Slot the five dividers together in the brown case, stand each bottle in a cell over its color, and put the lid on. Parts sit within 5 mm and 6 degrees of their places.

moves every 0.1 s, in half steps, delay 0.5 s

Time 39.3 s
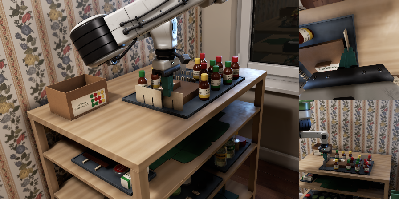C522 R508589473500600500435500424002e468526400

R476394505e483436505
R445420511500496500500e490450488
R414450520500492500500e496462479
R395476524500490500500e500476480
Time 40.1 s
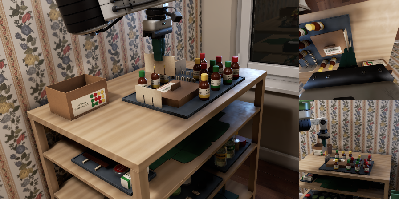C522 R500557474500600500437500423002e463508402

R387500524500490502500
R387500526500490502500
R389500527502492502500e493486533
R389500527502492502500e493480535
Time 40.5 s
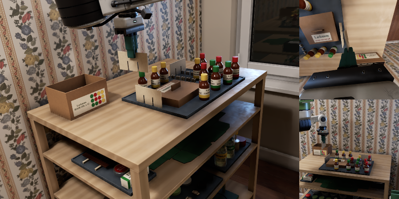C522 R478555480501600500442500419002e463505399

R389500527500490502500
R400504523500490502500
R416506520500492502500
R440514515
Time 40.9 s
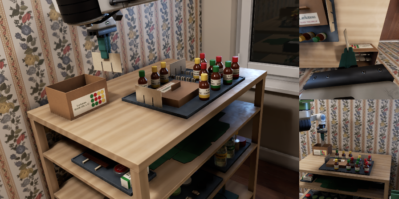C522 R454555485501600500447501415002e462504402

R461524511
R478532506
R489534504
R496522501
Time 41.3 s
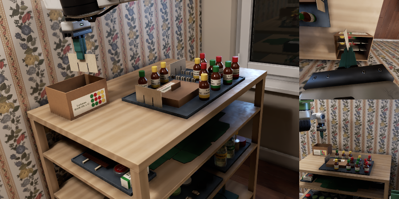C522 R433555490501600500453501412002e461501412

R500508500
hold
hold
hold
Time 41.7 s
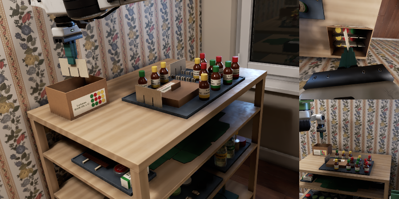C522 R425560492500600500454500411002e461502417

R500512500500498500500
R502526500500500500500
R502532500500508500500
R500528500500516500500e502506498
R498524500500524500500
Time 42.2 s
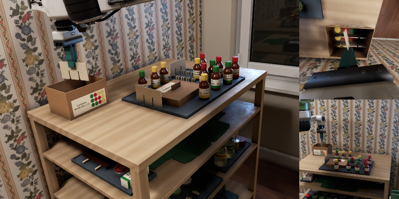C522 R425562492500600500454500411002e461504418

R500522498500530500500
R502524498502526500500
R500524498502516502500
R500524500
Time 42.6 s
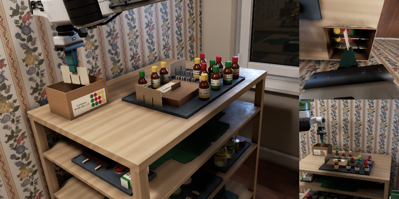C522 R425568492500600500451500413002e462506418

R500526502500502500500
R500530500
R500536500
R502544498
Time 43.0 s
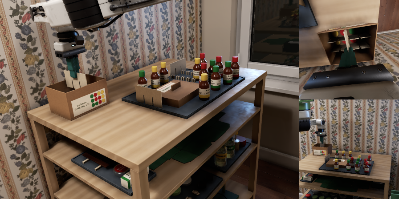C522 R425573492500600501436501423002e462508418

R502546500
R500540500
R500534498
R500528498
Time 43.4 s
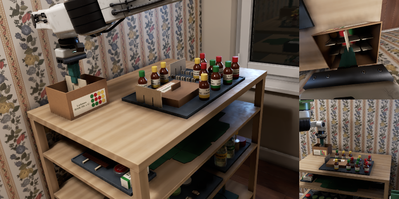C522 R425578492500600501435500424002e463511418

R500522500e501504506
R500514500
R500504500
hold
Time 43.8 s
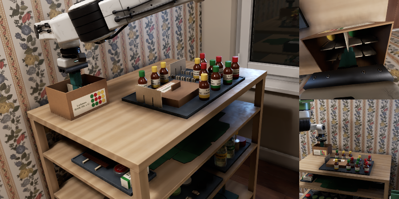C522 R425587492500600501435500424002e464516420

hold
R500500500500500500511
hold
hold
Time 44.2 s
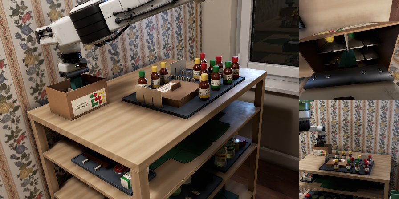C522 R425590492500600501435500424002e464517420

hold
hold
hold
hold
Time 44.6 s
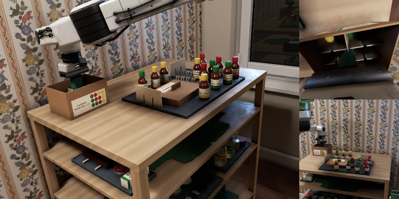C522 R425590492500600501435501424002e464517421

hold
hold
R502472500
R502444500
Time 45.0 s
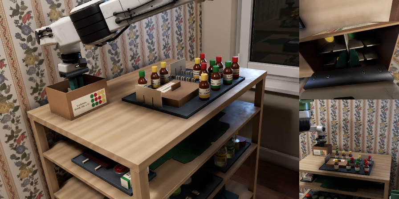C522 R425591492500600501435500424013e464517421

R500410498
R507392497e487444483
R540402492e491452465
R578432485498502500517e495468454
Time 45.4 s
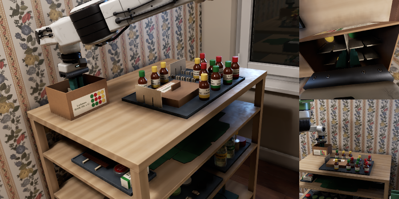C522 R425590492500600501435500424013e464517421

R606466480
R619488477
R625500476
R625502476500502498500e507514463
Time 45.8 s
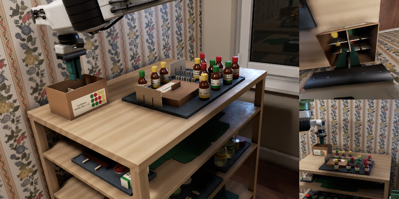C522 R426571492500600501435500424013e462509418

R625502478e506508471
R625502478
R625502478
R621502477500502498500
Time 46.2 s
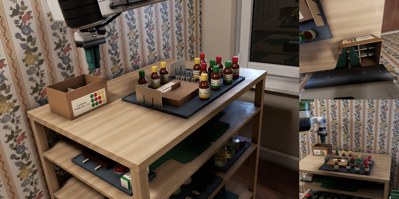C522 R448565488499600500434500425015e462506407

R602504482
R578510485e502512511
R555518491
R536526495
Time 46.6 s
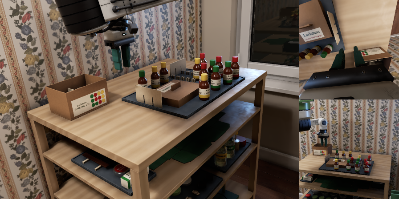C522 R473565483499600501433500425030e463509401

R519532498
R511530498
R504520499
hold
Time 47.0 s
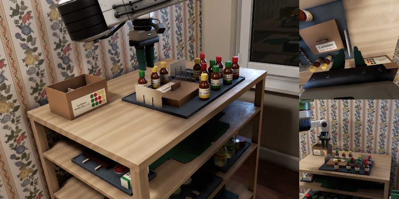C522 R493566479499600501433500426030e464512401

hold
hold
hold
R493514507
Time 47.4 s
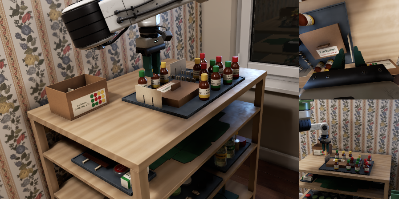C522 R496572478500600501433500426030e465516402

R485532513498502500500
R478544518
R478546520
R483544515
R492540509e503510507
R497536504e504510503
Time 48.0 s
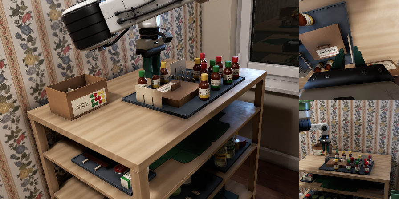C522 R496573479500600501433501426030e465517402

R498530502
R500518500
hold
hold
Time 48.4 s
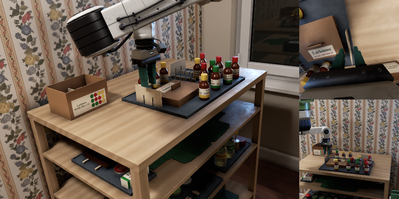C522 R492583483500600500432500427030e466522404

R500498500500502500470
hold
R500500500
hold
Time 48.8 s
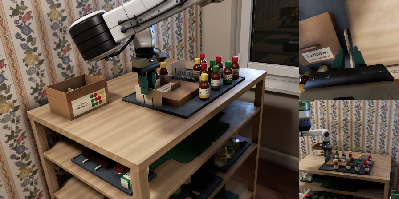C522 R491589483500600500432500427030e467524404

hold
hold
hold
hold
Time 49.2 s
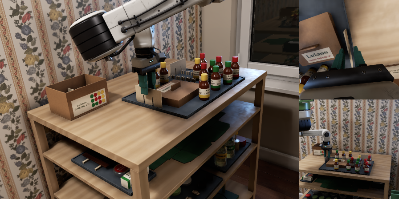C522 R491589483500600500431500427028e467524404

hold
hold
R500470500
R500438500
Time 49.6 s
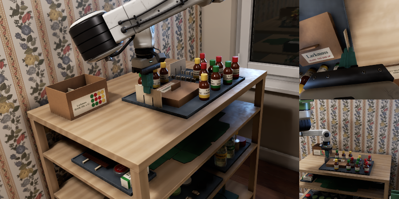C522 R491589483500600500431500427002e467524404

R500410500
R500396500e482444507
R492388500e482436507
R475394501e485438501
R443422501500504500500
R412450503500508500500
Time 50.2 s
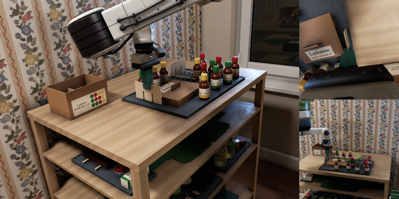C522 R491583483500600500431500427002e466521404

R391478503500508500500
R385494502500508502500
R385500502500510502500e499486496
R384500501500510502500e498484502
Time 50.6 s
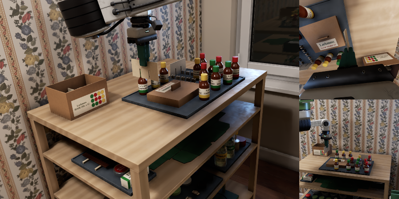C522 R489561483500600500431500427002e463509405

R384500501500510502500
R385500504502508500500
R385500504502508500500
R387502502500510502500
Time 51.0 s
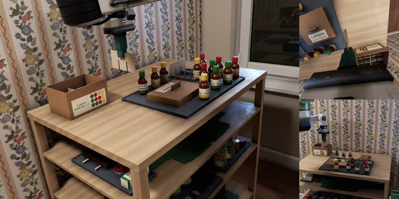C522 R468555484500600500427500431002e462504402

R398504502499510504500
R412506503500508502500
R436514502500506502500
R459526502
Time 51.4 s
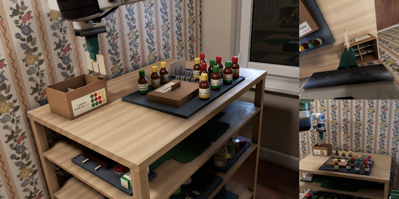C522 R444555484501600500423500437002e462502404

R477534502
R490534500
R498522500
R500508500
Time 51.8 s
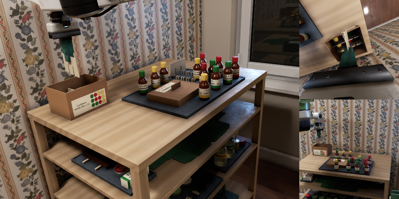C522 R423555484501600500419500442002e461500412

hold
hold
hold
R500512498
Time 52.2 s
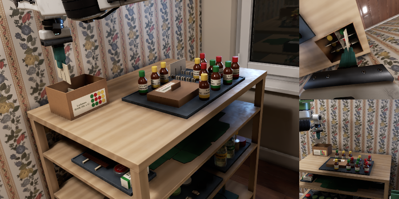C522 R417561485500600499418500443002e461503415

R501526496502498500500
R501532496502492500500
R500528498500484500500
R502530498498476498500
R503536496495470495500
R501540494493472495500
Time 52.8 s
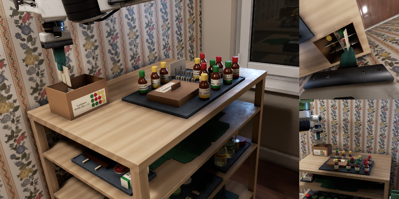C522 R417563485500600499418500443002e461504415

R500540492491480496500e500506518
R497544493492486498500
R499550494
R499558494
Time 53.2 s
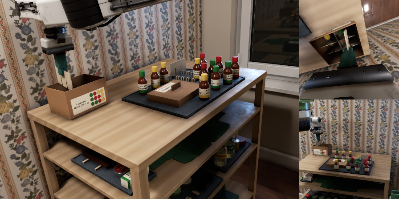C522 R417567485498600503424501435002e462507413

R499574494
R501586494
R498502502500500500500
R498502502
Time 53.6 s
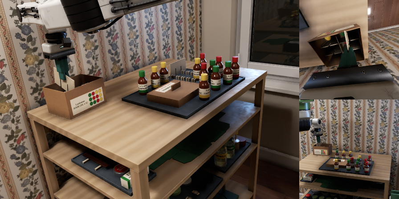C522 R417571485498600503433501425002e462509414

hold
hold
hold
hold
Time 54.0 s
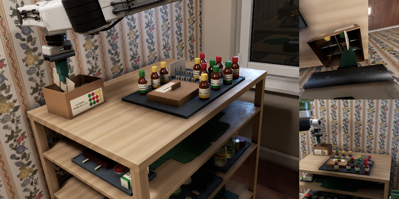C522 R417573485498600503434501425002e462510414

R502504498
R502502498
R502500498
R502498498
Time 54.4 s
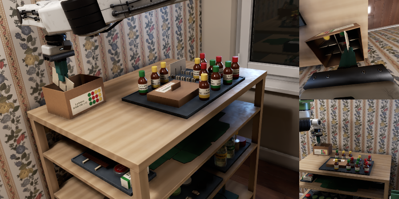C522 R416572485497600504434501425002e462511413

hold
R502494500
R500478502
R498464502496506497500e493472515
